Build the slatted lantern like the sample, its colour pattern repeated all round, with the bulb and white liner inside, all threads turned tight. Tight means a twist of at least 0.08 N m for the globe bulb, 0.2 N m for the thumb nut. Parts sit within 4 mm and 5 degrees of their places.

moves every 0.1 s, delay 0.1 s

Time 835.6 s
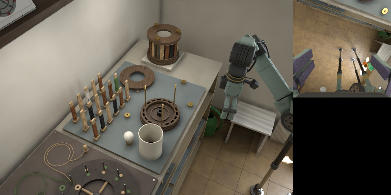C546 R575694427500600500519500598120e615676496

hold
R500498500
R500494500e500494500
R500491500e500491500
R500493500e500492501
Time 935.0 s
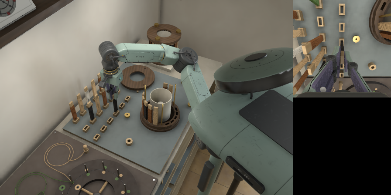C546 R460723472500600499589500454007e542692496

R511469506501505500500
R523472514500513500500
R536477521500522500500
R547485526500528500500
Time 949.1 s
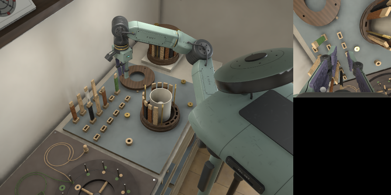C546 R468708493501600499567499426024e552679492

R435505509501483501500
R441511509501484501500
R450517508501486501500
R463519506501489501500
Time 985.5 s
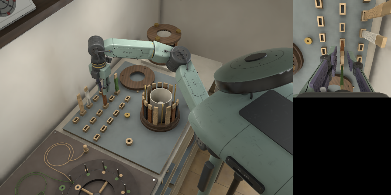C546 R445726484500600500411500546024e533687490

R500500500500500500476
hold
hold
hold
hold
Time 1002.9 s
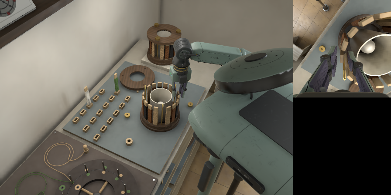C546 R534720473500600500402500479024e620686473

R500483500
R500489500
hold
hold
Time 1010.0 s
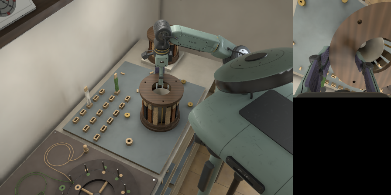C546 R514708486500600501504501400055e597683487

R500501500499501500500
R500502500
R500504500
R500505500
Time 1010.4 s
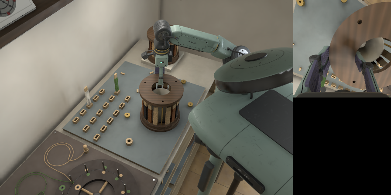C546 R514709486500600500503500400055e597683488

R500506500
R500505500
hold
hold
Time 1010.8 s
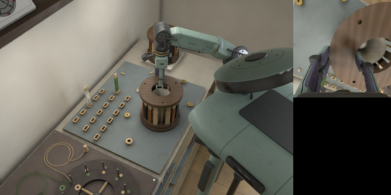C546 R514711486500600500503500400055e597684488

hold
R500503500
R500507500
R500509500
R500510500
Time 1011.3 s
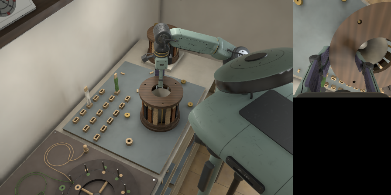C546 R514713486500600500503500400055e598685488

R500510500
R500509500
hold
hold
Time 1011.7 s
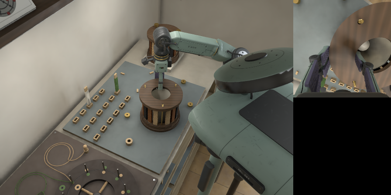C546 R513717486500600500503500400055e598687489

R500500500
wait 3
R500500500500500500515
hold
hold
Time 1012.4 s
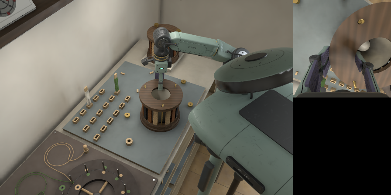C546 R514717486500600500503500400055e599687489

hold
hold
hold
R500495500
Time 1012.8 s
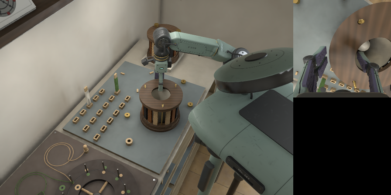C546 R514717486500600500503500400070e599687489

R501486501
R505478505500498500500
R511475513500494500500
R520481524500489500500e511498493
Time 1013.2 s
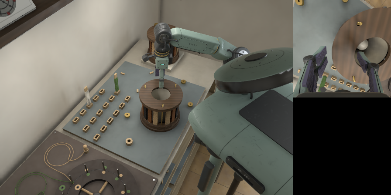C546 R515711488500600500505500400070e598685488

R529493535500483500500e520502490
R535508542500478500500e528506487
R535523541500476500500e530508486
R534535540501475500500e529507484
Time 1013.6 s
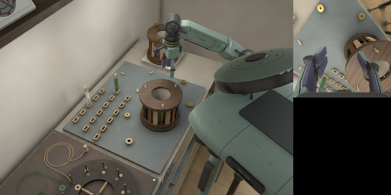C546 R526710502499600499530499405070e605686485

R534541539501475500500e526514488
R532542537501475500500e522516491
R531542537501475500500e518519494
R529542535501476500500e515515494
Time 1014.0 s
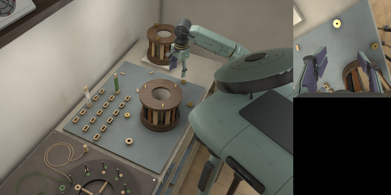C546 R540726518500600499561500421070e616692480

R524540529501480500500e512513495
R517535520501486500500e509511497
R509529511501493500500
R503518504
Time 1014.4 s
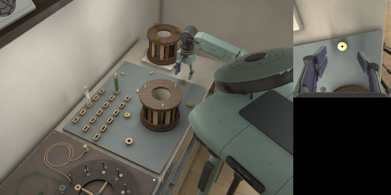C546 R549742529499600499579500439070e621698478

R500509500
hold
hold
hold
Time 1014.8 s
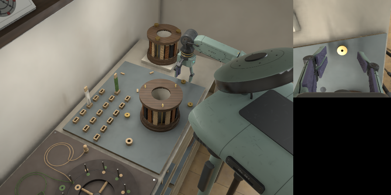C546 R549745529500600500579500439070e622700478

R500508501500500500474
R501517501
R501521500
R500519499
R500511500
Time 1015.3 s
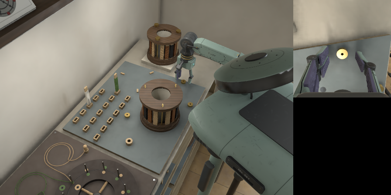C546 R549751529500600500579500439057e623703478

R500505500
hold
hold
R500500500500500500477
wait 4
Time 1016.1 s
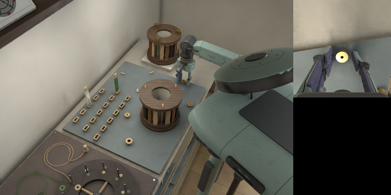C546 R549754529500600500579500439044e624704479

hold
hold
hold
hold
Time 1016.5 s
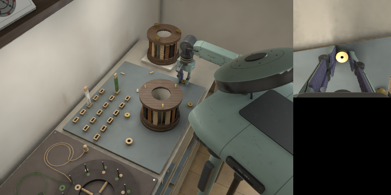C546 R549754529500600500579500439026e624704479

hold
R500498500
R499491497500496500500
R498482493500491500500
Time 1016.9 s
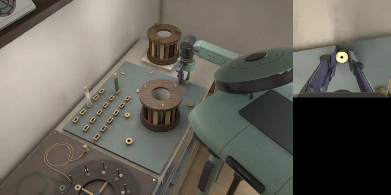C546 R549753529500600500580500439025e624704479

R494472484500479500500
R491465476500467499500e498484496
R488458468500456500500e497474492
R487454465500452500500e496476493
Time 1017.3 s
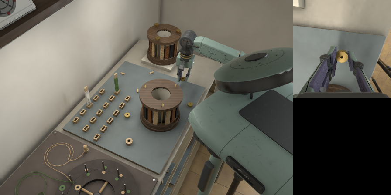C546 R547741522500600501595500470025e623700477

R487451463499449500500e494483498
R486452463499449500500e492479497
R486453464499449500500e490479498
R486453462500449500500e487486504
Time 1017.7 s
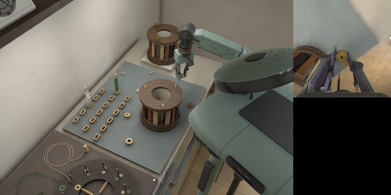C546 R541722507500600500592500540025e622691475

R485459459499450500500e484496512
R483468456499451499500e481498516
R484482457499457499500e482501516
R485493461499465500500e486503513
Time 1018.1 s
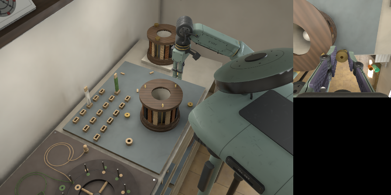C546 R535707490500600501545499589025e616687478

R489503472499477500500e491504509
R493508483499488500500
R497507492
hold
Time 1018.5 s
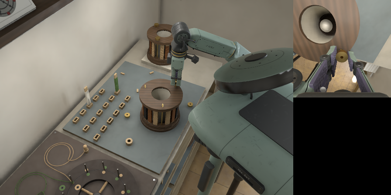C546 R532708479500600500517500599025e611688482

hold
hold
R500501501500505500500
R500501501500510500500
R501501501500509500500
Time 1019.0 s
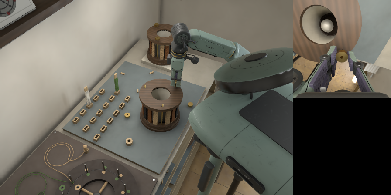C546 R532708479500600500519500598025e612689482

R501500500
R500500500
hold
R500500500500501500500
R500500500500508500500
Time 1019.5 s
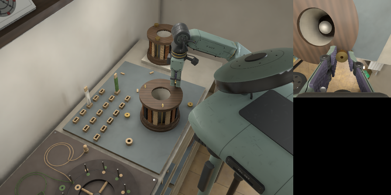C546 R532708479500600500527500596025e612688481

R500501500500517500500e506488488
R500502500500529500500e508485485
R500504499500535500500e506492491
R500508500500527500500e504500497
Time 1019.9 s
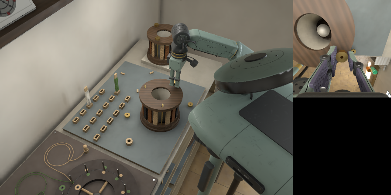C546 R532709479500600500548500588025e614684477

R500511500500514500500
R500508500500505500500
hold
hold
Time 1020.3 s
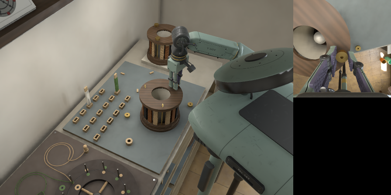C546 R532712479500600500569500572025e616684476

R500501500500511500500e501498497
R500501500500524500500e501500499
R500501500500541500500e501499499
R500501500500552500500e500501501
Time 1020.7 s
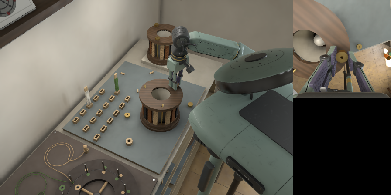C546 R532712479500600500580500560025e616684476

R500501500500560500500e500500500
R500501500500561500500e500500499
R499501500500561500500e500499499
R499501500500561500500e499500500
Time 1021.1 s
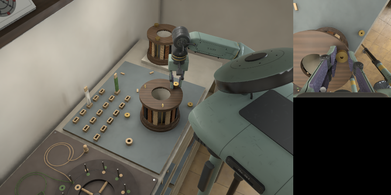C546 R532712479500600500599500486025e616684475

R499501500500560500500e499501501
R499501500500560500500e499501501
R499501500500560500500e499501502
R499501500500560500500e500500501
